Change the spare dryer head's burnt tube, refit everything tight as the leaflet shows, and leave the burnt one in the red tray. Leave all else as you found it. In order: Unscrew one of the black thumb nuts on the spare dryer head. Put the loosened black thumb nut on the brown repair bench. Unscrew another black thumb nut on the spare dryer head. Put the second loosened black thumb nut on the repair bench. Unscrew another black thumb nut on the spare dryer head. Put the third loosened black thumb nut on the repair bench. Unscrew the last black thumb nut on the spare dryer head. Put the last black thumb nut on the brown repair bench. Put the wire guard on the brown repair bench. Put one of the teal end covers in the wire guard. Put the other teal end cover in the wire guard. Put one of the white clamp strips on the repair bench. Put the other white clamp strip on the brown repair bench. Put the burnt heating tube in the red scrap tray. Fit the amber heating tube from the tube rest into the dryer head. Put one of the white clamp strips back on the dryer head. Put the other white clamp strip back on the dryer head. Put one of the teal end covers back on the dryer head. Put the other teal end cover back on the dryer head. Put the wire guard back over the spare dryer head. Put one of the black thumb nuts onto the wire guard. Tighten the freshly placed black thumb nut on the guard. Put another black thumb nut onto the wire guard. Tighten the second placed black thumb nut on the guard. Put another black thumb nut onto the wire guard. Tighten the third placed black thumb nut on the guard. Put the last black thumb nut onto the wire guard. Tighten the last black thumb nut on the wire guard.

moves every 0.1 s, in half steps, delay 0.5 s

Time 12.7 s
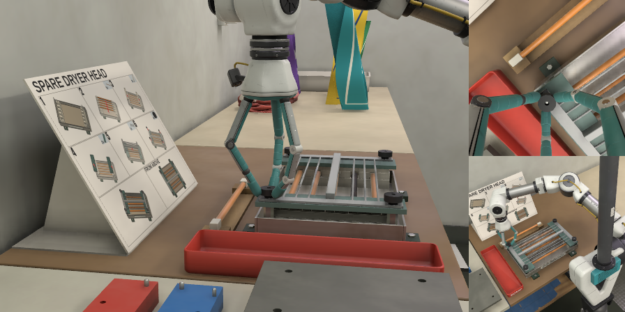C511 R514560489500600500593500537022t500483698i515509699m485508699e564477563

R501498497500358500500
R501498497500356500500
R501498497500356500500t500509497i487490495m515495495
R501498497500356500500t500510497i486489494m517494494
R501498497500358500500t500512496i484488493m519493493
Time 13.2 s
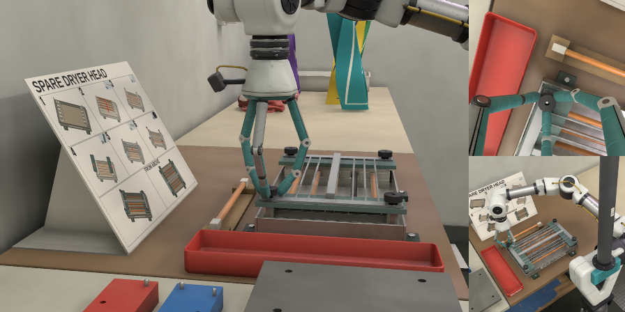C511 R514560489500600500516500599022t500482699i515509699m486508699e562482564

R501498497500358500500t500510497i486489494m517494494e496516502
R501498497500356500500t500512496i484488493m519493493
R503496496500356500500
R503498496500364500500
R503498496500402500500
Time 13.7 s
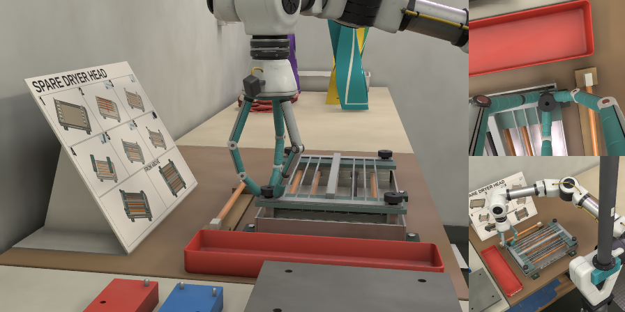C511 R514560489500600500423500564022t500482699i515509699m486508699e561486565

hold
hold
hold
hold
hold
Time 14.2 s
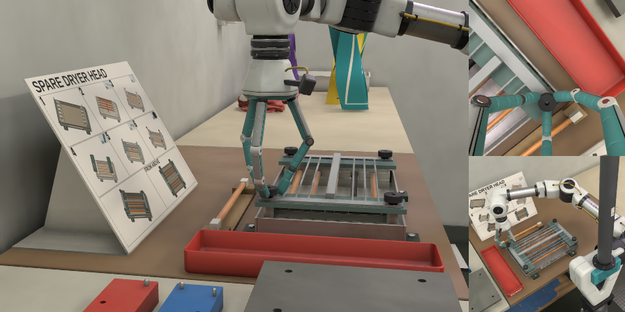C511 R514560489500600500405500470021t500482698i515509699m486508699e560488566

R503496496500506500500t500506498i492494497m509497497
R503496496500518500500t500499500i500500501m500500501
R503498496500548500500i501500500m499500500
R503498496500580500500t500499500i501501500m499501500
R501498497500610500500t500498500i502501499m499500499e502490495
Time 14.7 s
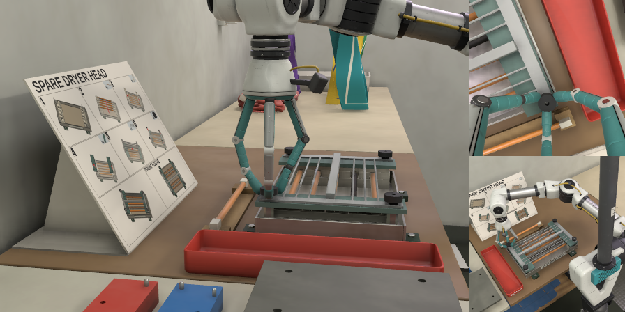C511 R514560489500600500410500456021t500482698i515509699m486508699e560489566

R501498497500628500500t500497500i502502500m498500499
R502498499500638500500t500499500
R502500499500642500500i501501500
R502498499500642500500i502501500m498501500e504482495
R502498499500642500500t500499500
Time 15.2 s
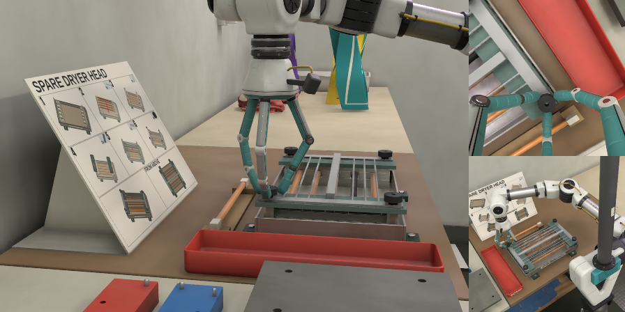C511 R514560489500600500400500494027t500480698i517510699m483510700e561488565

R501498497500644500500t500498501
R501500497500644500500m499501500
R501498497500644500500t500498501
R502498499500644500500
R504498498500642500500
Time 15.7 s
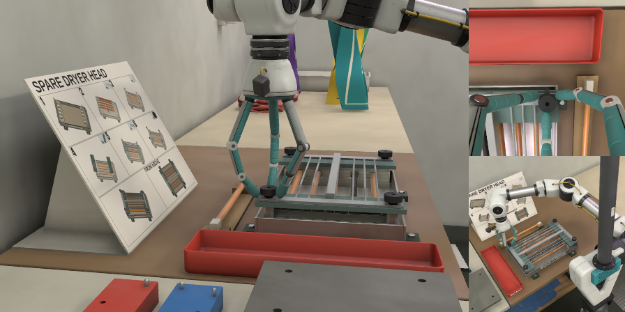C511 R514560489500600500441500581031t500479698i520511699m480511699e562484565

R502498499500642500500e506478495
R501498497500642500500
R501498497501644502500
R503498496500644500500
R504498498500644500500
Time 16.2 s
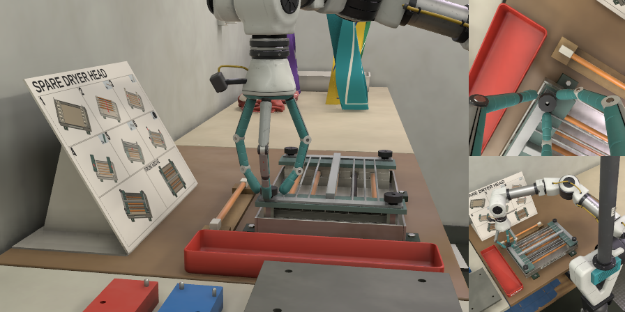C511 R514560489500600500540500592034t500477700i520512699m480512699e562481564

R502498499500644500500
R501498497500642500500
R501498497500642500500e510476484
R502498499500644500500
R502498499500644500500
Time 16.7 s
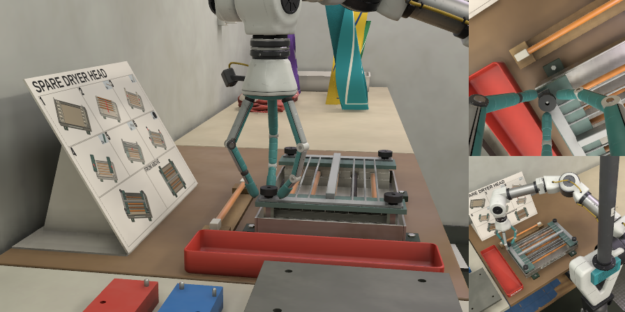C511 R514560489500600499599500513034t500477700i520512699m480512699e564476563

R502498499500644500500
R501498497500642500500
R501498497500636500500
R502498499500598500500
R502498499
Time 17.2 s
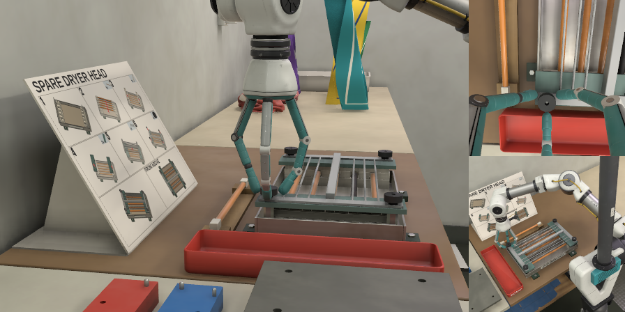C511 R514560489499600500562500422034t500477700i520512699m480512699e567470560

hold
hold
hold
hold
R502498499500498500500t500505500i496498500m504498500
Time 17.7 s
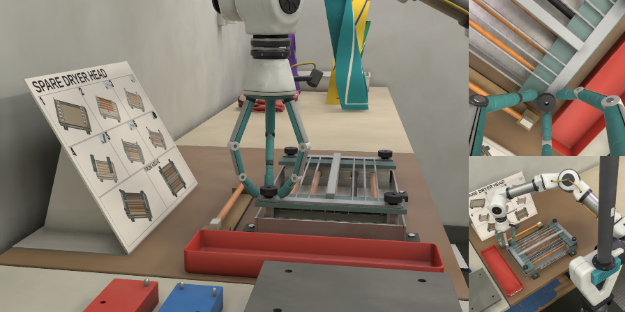C511 R514560489500600500485500401034t500477700i520512699m480512699e569466557

R502498499500494500500
R502498499500488500500t500505500i496498500
R503498496500476500500t500504500i496498500m504498500
R503498496500452500500t500501500i500499500m500500501
R501498497500426500500t500505498i494496498m506497498
R501498497500398500500t500510496i489493495m512494495e488522508
R500498500500376500500t500509497i492494497m509495497
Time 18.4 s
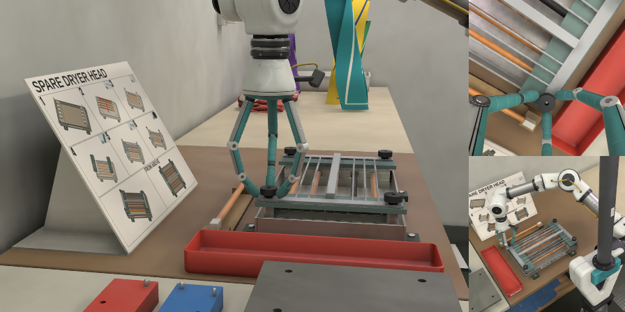C511 R514560489500600500485500401026t500481700i517510699m483510699e569466558

R501498497500364500500t500509497i491493496m509494496
R501498497500358500500t500510497i489492496m510492496
R501498497501358502500t500512496i487491495m512491495
R501496497501356502500t500510497i489492496m510493497
R501496497500356500500t500512496i488490495m512492496
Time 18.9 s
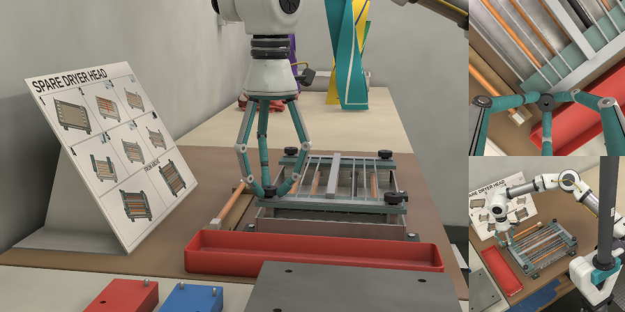C511 R514560489500600500531500405022t500482699i514509699m485509699e567469559

R501496497500356500500t500510497i490491496m510492496
R503498496500358500500t500511496i488490495m512491495e490524507
R503498496500358500500t500513496i486489494m514490494
R503498496500356500500i486488494
R503498496500356500500t500509498i491491497m509493497
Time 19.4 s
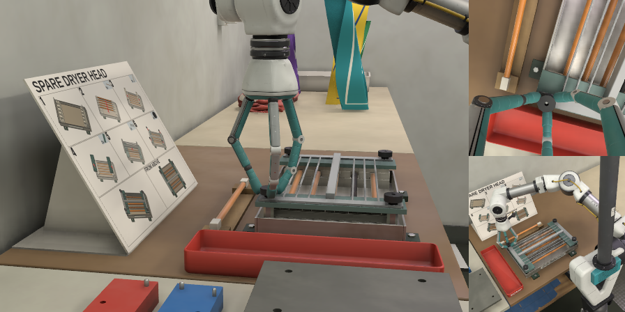C511 R514560489500600500597500477022t500483699i514510699m485509699e565475562

R503496496500356500500t500510497i490491496
R503496496500356500500t500509497i491491496m508493497
R503498496500356500500t500511496i489490495m510492496e496520505
R503498496500356500500t500512496i487489494m512490495
R503498496500358500500t500514496i486488494m514489495
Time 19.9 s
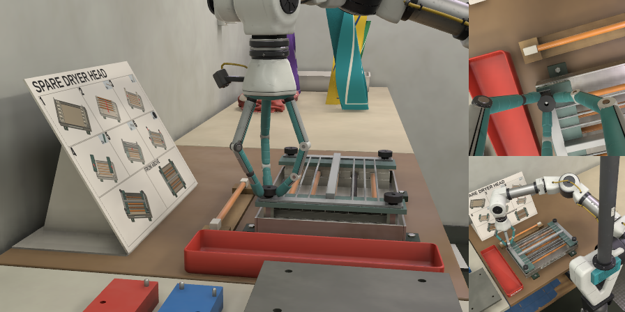C511 R514560489501600500570500571021t500483699i514509699m485509699e563480564

R503498496500358500500t500513496
R503496496500358500500m514489494
R504496498500356500500
R504496498500356500500t500511497i489489495m511491495e496512502
R504498498500356500500t500512496i487488494m513490494
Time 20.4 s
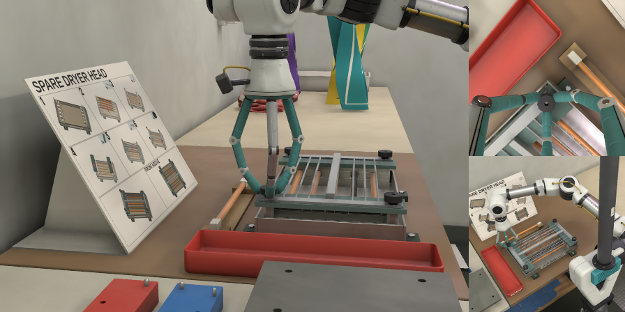C511 R514560489500600500475500597021t500483699i514509699m485509699e562484564

R504496498500356500500t500513496m513489494
R504498498500364500500
R504498498500402500500i487487494
Rt500511497i489489495m511491496
Rt500510497i491490496m509492497
